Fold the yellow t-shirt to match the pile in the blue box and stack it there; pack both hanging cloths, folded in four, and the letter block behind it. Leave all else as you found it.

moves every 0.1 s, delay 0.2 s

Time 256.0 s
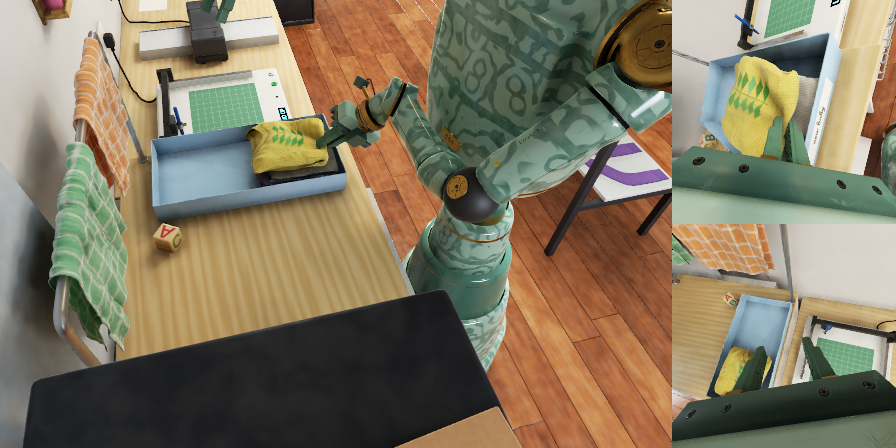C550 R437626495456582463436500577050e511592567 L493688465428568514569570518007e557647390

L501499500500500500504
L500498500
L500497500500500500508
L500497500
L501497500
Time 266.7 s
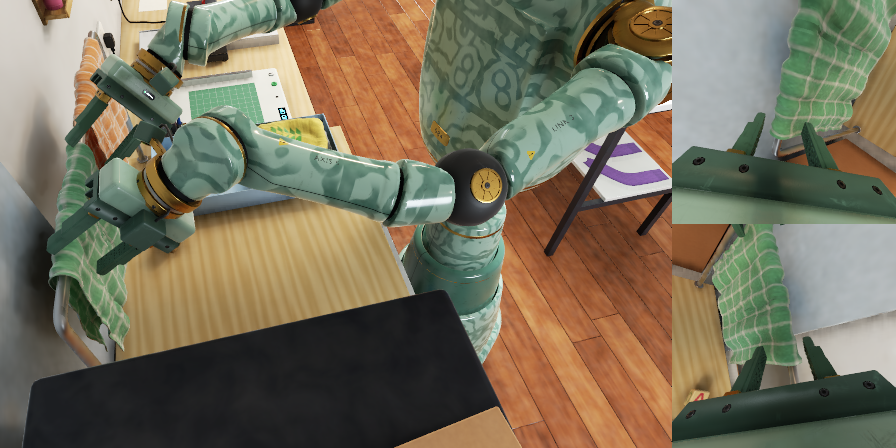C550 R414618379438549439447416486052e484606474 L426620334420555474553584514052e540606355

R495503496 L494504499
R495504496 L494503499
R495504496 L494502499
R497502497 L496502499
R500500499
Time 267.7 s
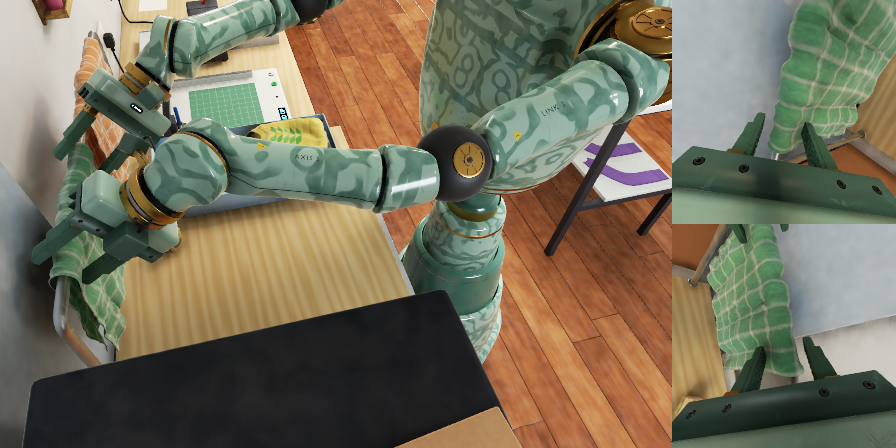C550 R411621376438549439447416486052e486603468 L422623333420554474553584514052e536602359

hold
hold
hold
hold
R501499500500500500497 L501499500500500500497
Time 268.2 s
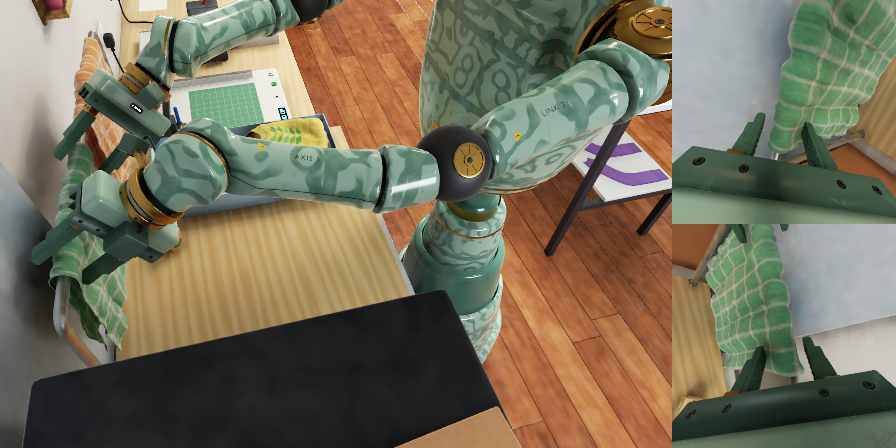C550 R410621376438549439447416486052e486603468 L422623333420555474553584514052e536602359

hold
R501499500500500500497
L500499501500500501497
R500499501500500500497
L501499500500500500500
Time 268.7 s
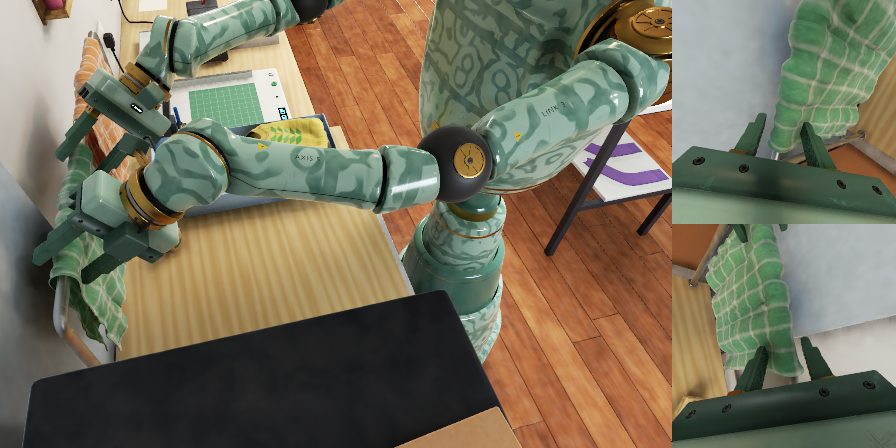C550 R411621376438549439447416486047e486603468 L422623333420554474552584514046e536602359

hold
R501500500
R501500500500500500497 L500500501500500500497
hold
R500499500500500500497 L501499501500500500497
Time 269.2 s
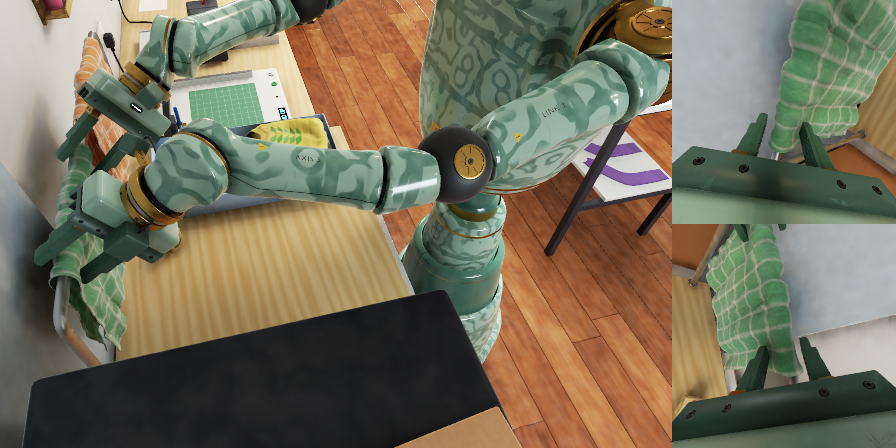C550 R411621376438549439447416486041e486603468 L422623333420554474553584514043e536602359

hold
L501499500500500500497
hold
hold
R501500501500500500497 L500499500500500500497
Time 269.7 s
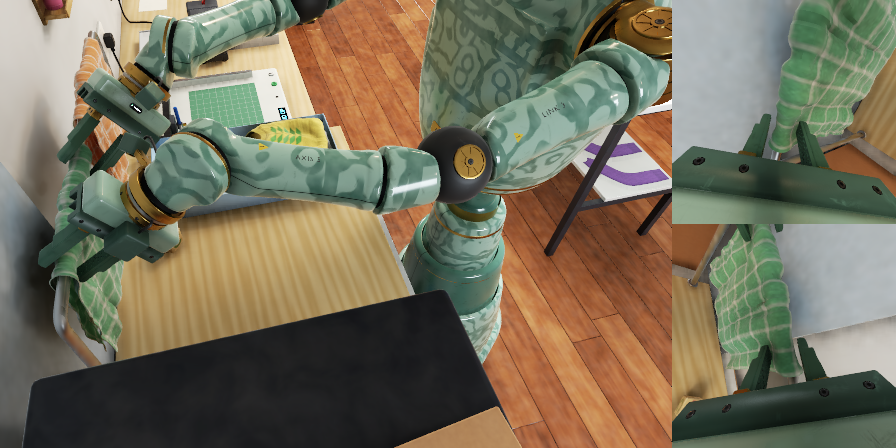C550 R410621376438549439447416486038e486603468 L422623333420554474553584514037e536602359

hold
R501499501500500500497 L501499501500500500497
hold
R500499500500500500497 L501500500500500500497
hold
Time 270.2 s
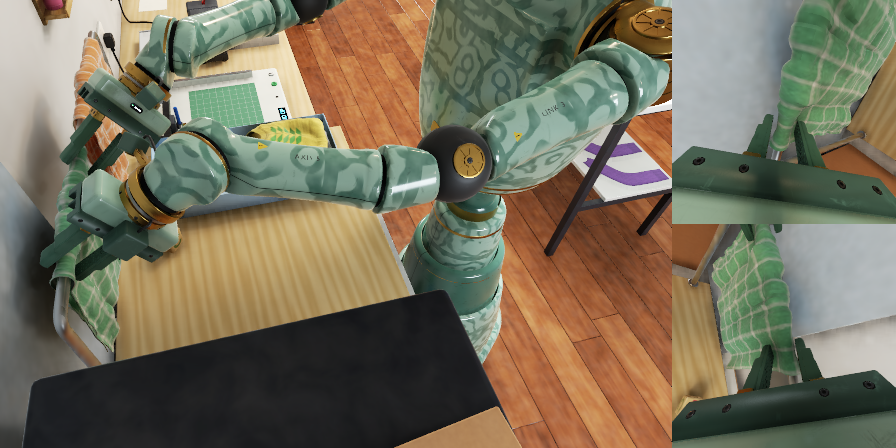C550 R411621376438549439447416486032e486603469 L422623333420554474553584514031e536602359

hold
R501499501500500500497 L501499500500500500497
hold
R501500500500500500497 L500499501500500500497
hold
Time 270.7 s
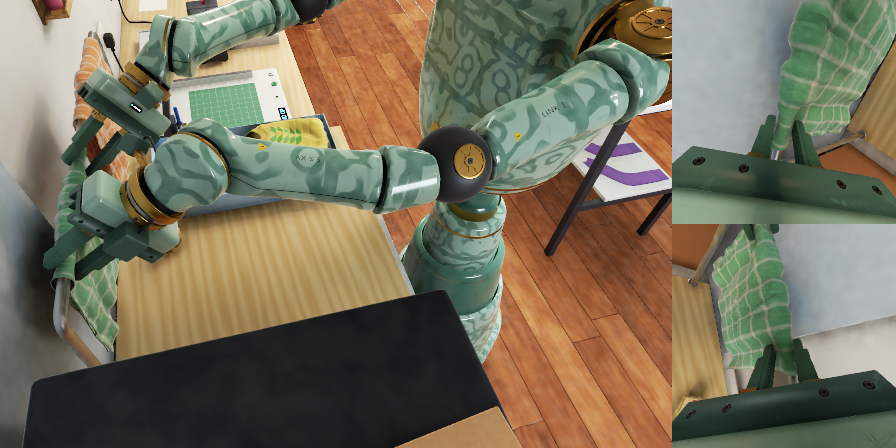C550 R410621376438549439447416486026e486603468 L422623333420555474553584514025e536602359

R501500500500500500497 L501499500500500500497
hold
R501501501500500500497 L501500500500500500497
hold
hold
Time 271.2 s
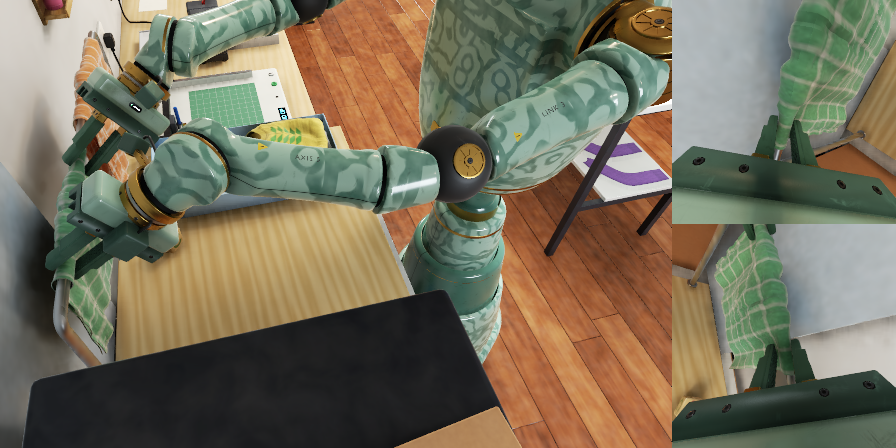C550 R410621376438549438448416486019e486603468 L422623333420555474553584514017e536602359

R502502500501500500497 L500499500500500500497
hold
R502502501500500499497
hold
hold
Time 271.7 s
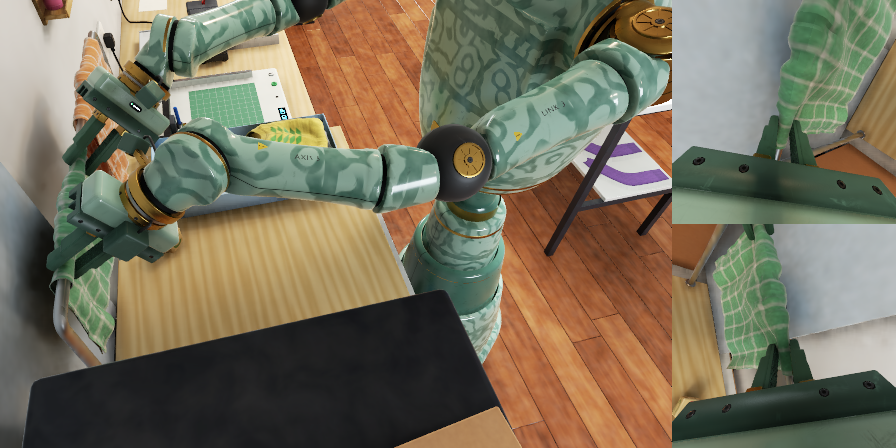C550 R410620376438548438448416487017e486603468 L422623333420555474553584514017e536602359

hold
hold
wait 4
R503502501 L502498501
R505500501 L504497502
R506499502 L505496502
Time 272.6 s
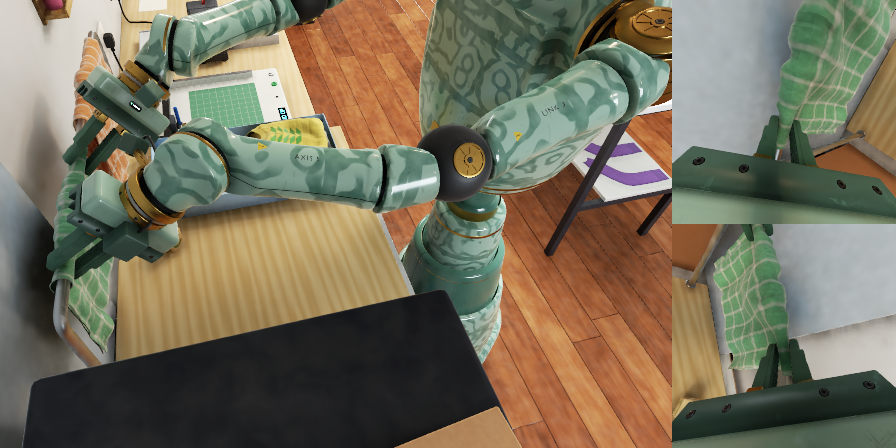C550 R410620376438548438448416487017e486603469 L422623333420555474553584514017e536602359

R507499502 L506496502
R508498502501500500497 L506495502
R507498501 L506496501
R505499501 L505496501
R504499501500500499497 L503498501500500500497
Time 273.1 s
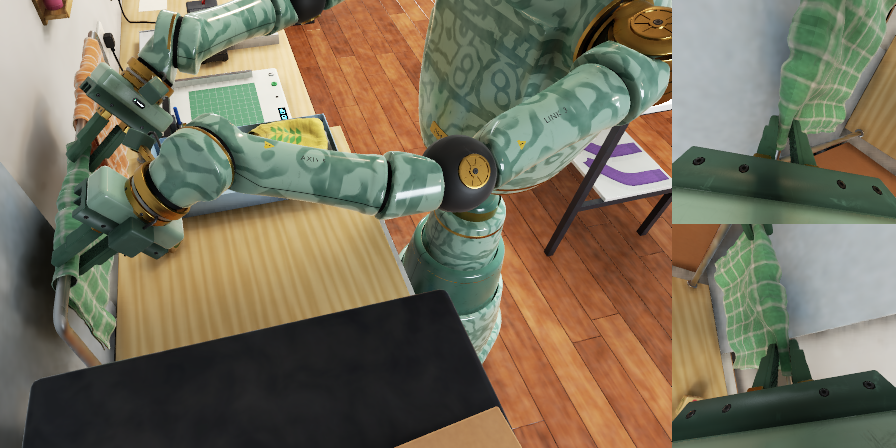C550 R412619377437548439448416487016e485604471 L424621333420555474553584514015e538605356

R503499501 L503499501
R503499501500500499497 L503498501500500500497
R503498501 L503498500
R503497501500499500497 L503498501
R503497501 L503498501
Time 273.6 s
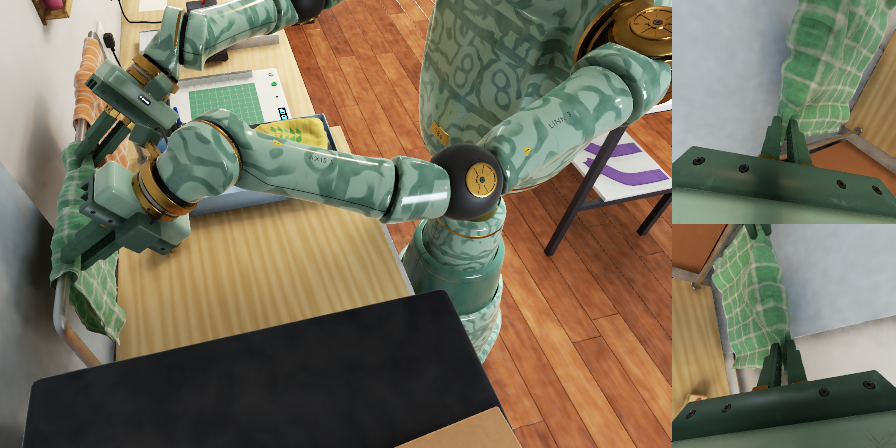C550 R414618377438549439447416487009e485605472 L425620334420555474553584514010e540606355

R503498501500500500497 L502498501
L502498501
R502498500 L502498501
R502498500500500500507
L502499500
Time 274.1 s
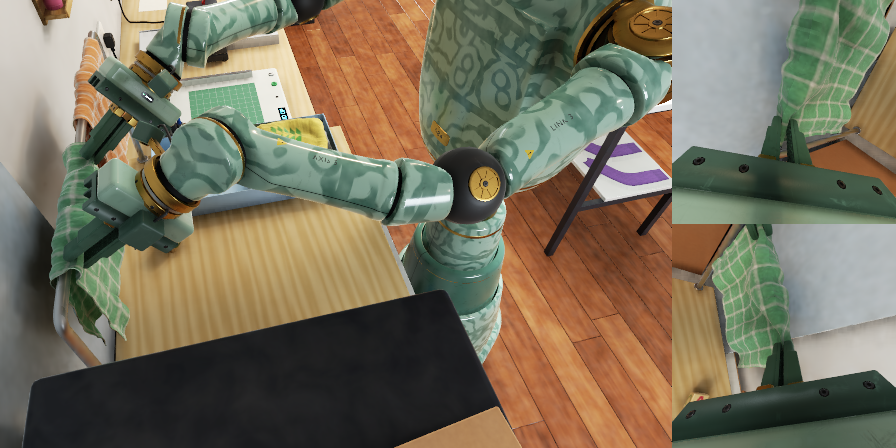C550 R415617377438549439447416486002e484605473 L427619334420555474553584514010e540606354

R501499501
hold
hold
hold
hold
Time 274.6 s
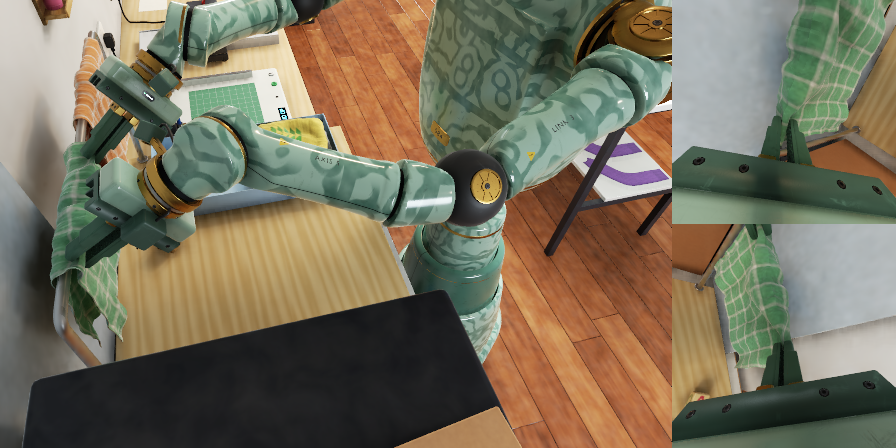C550 R415617377438549438447416486003e484605473 L427619334420555474553584514010e541607354

hold
hold
hold
hold
hold
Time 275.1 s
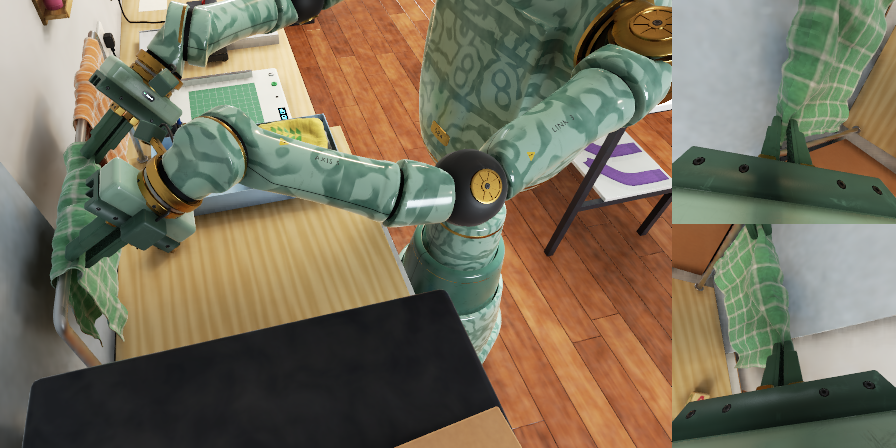C550 R415617377438549439447416486003e484605473 L427619334420555474553584514010e541607354

hold
hold
hold
hold
hold
R501499500500500500490 L501499501500500500495
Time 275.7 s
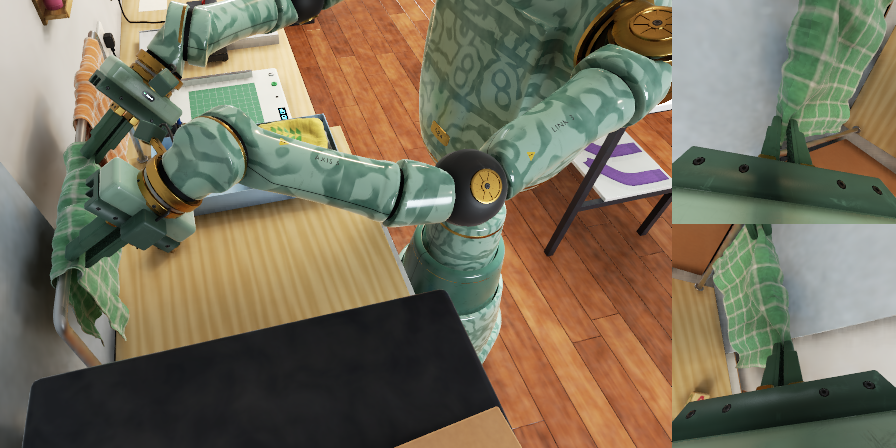C550 R415617377438549438447416486003e484605473 L427619334420555474553584514010e541607354

L501499501500500500495
hold
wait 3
R501498501 L502498500
R502498501 L503497501
R503498501 L503497501
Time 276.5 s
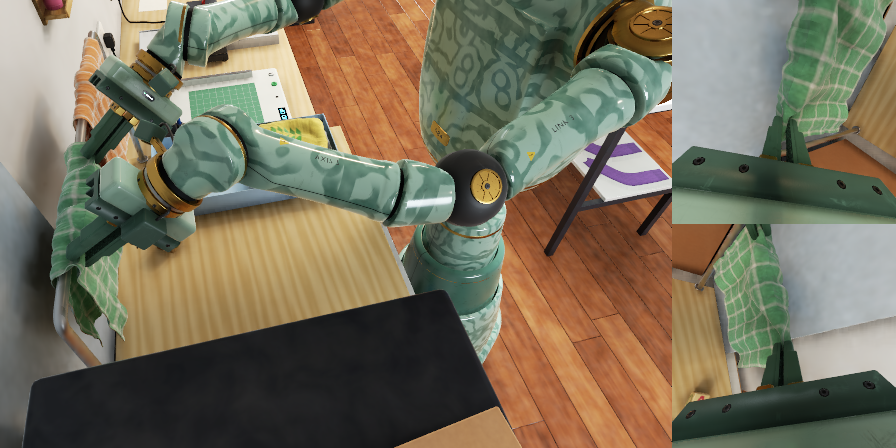C550 R415617377438549439447416486002e484605473 L427619334420555474553584514008e541607354

R504498502 L503498501
R503497502 L504497501
R503497501 L504497502
R503497500 L503498501
R503498501 L503497501
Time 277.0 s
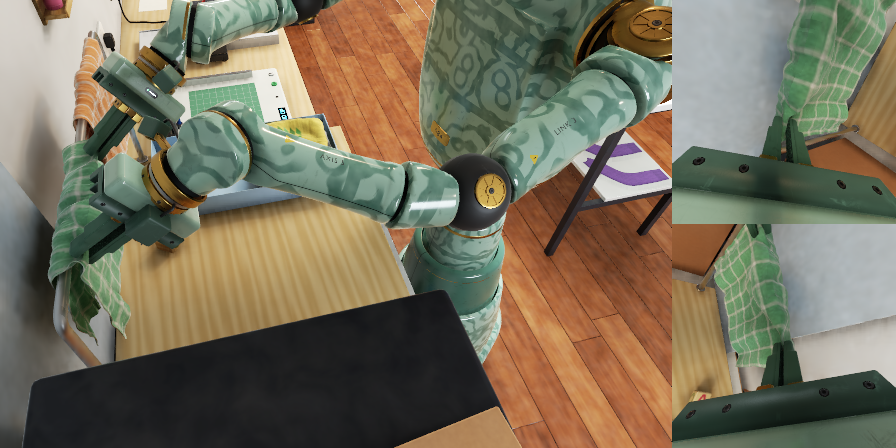C550 R417616378438549439447416486002e484606474 L429618334420555474553584514008e542607353

R504498501 L504497501
R503498501 L504497501
R502498501
hold
hold
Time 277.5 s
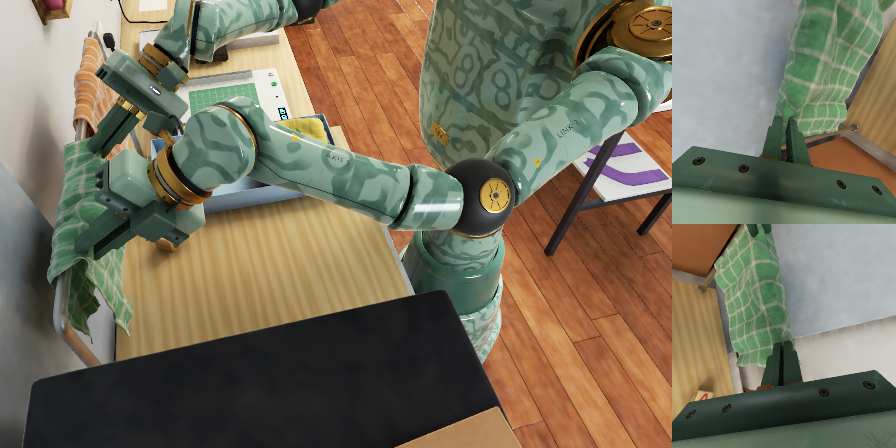C550 R418615378438549439447416486002e484606475 L430617335420555474553584514008e543608351

hold
hold
hold
hold
hold
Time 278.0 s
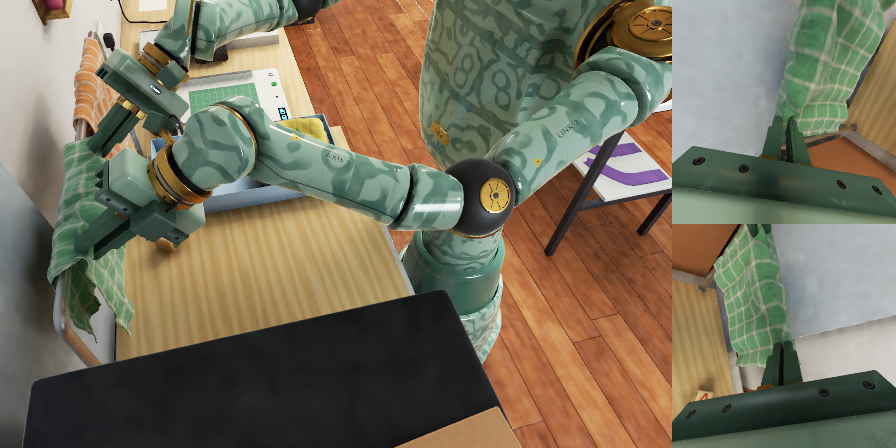C550 R418615378438549439447416486002e484606475 L430617335420555474553584514008e543608351

hold
hold
hold
hold
hold
